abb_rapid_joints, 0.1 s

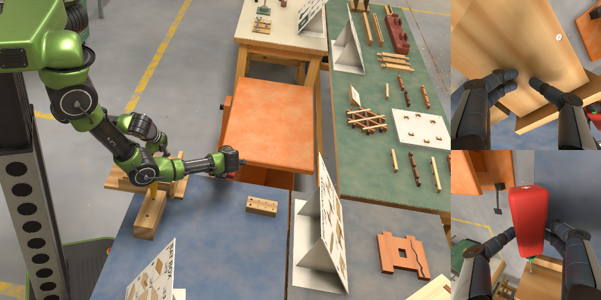R joints -9 23 60 61 -66 105, 616 6 833, 0 38 -92, -35 -86 -36, 35, tips 0 -22 142, 12 30 148, -12 30 148. L joints -44 -13 118 -35 -87 -118, 355 37 874, -1 -1 -100, 93 36 -1, 17, tips 0 13 141, 12 -20 143, -12 -21 143. Torso joints 677. Base. Camera 104 -1306 2108, 29 72 -64, 95 -30 9
T_ROB_R: MoveAbsJ [-9.0,23.1,60.4,61.5,-65.8,104.8], vmax, fine, tool0;
T_ROB_R: g_MoveTo 35.0;
T_ROB_R: Set_thumb [0.0,-21.9,141.9];
T_ROB_R: Set_index [11.5,30.2,147.5];
T_ROB_R: Set_middle [-11.5,30.2,147.7];
T_ROB_L: MoveAbsJ [-44.4,-12.5,117.6,-35.2,-86.9,-118.3], vmax, fine, tool0;
T_ROB_L: g_MoveTo 16.8;
T_ROB_L: Set_thumb [0.0,13.4,140.9];
T_ROB_L: Set_index [11.5,-20.2,142.9];
T_ROB_L: Set_middle [-11.5,-20.7,142.9];
Set_torso [677.4];
Set_base [0.0,0.0,0.0];

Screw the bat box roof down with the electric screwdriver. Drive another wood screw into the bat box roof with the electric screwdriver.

T_ROB_R: MoveAbsJ [-9.6,22.7,60.9,60.8,-66.0,106.4], vmax, fine, tool0;
T_ROB_R: g_MoveTo 19.9;
T_ROB_R: Set_thumb [0.0,5.6,130.5];
T_ROB_R: Set_index [11.5,-0.6,136.5];
T_ROB_R: Set_middle [-11.5,-1.7,135.6];
T_ROB_L: MoveAbsJ [-44.6,-12.9,114.7,-36.2,-84.3,-116.0], vmax, fine, tool0;
T_ROB_L: g_MoveTo 32.3;
T_ROB_L: Set_thumb [0.0,25.0,145.2];
T_ROB_L: Set_index [11.5,-23.8,146.4];
T_ROB_L: Set_middle [-11.5,-23.4,146.7];
Set_torso [675.7];
